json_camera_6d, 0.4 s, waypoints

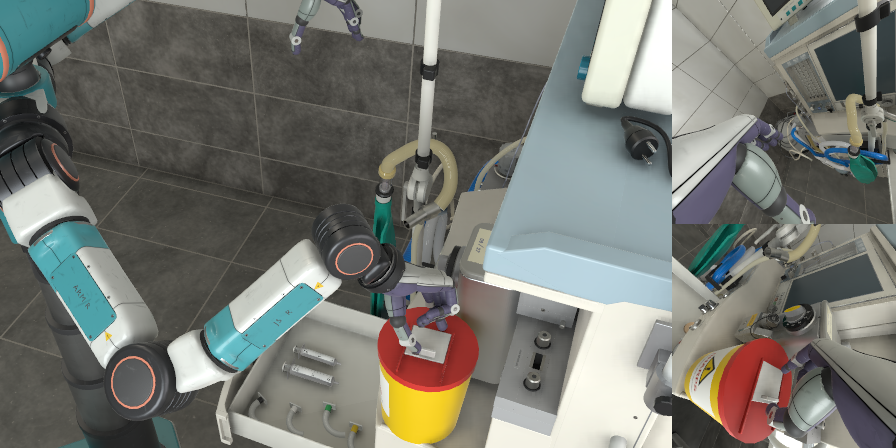R 127 155 1031, 27 92 29, 69 -40 60, 24, tips 15 22 122, 19 86 123, 6 36 87, -8 32 78, -18 33 70. L -14 -313 1263, 0 74 67, -92 26 -29, 93, tips 15 10 122, 21 -103 119, 4 -105 123, -13 -106 119, -28 -101 98. Camera 1225, 0 -74 -67
{"right": {"position": [0.127, 0.155, 1.031], "rotation": [-0.667, -0.039, 0.744, 0.694, -0.399, 0.600], "gripper": 0.024, "thumb": [0.015, 0.022, 0.122], "index": [0.019, 0.086, 0.123], "middle": [0.006, 0.036, 0.087], "ring": [-0.008, 0.032, 0.078], "little": [-0.018, 0.033, 0.070]}, "left": {"position": [-0.014, -0.313, 1.263], "rotation": [0.388, 0.619, -0.682, -0.922, 0.263, -0.285], "gripper": 0.093, "thumb": [0.015, 0.010, 0.122], "index": [0.021, -0.103, 0.119], "middle": [0.004, -0.105, 0.123], "ring": [-0.013, -0.106, 0.119], "little": [-0.028, -0.101, 0.098]}}

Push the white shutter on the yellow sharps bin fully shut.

{"right": {"position": [0.126, 0.135, 1.012], "rotation": [-0.668, -0.039, 0.743, 0.694, -0.395, 0.602], "gripper": 0.018, "thumb": [0.015, 0.022, 0.122], "index": [0.015, 0.073, 0.123], "middle": [0.006, 0.036, 0.087], "ring": [-0.008, 0.031, 0.078], "little": [-0.017, 0.032, 0.070]}, "left": {"position": [-0.015, -0.313, 1.263], "rotation": [0.388, 0.619, -0.683, -0.922, 0.263, -0.285], "gripper": 0.093, "thumb": [0.015, 0.010, 0.122], "index": [0.021, -0.103, 0.119], "middle": [0.004, -0.105, 0.123], "ring": [-0.013, -0.106, 0.119], "little": [-0.028, -0.101, 0.098]}}
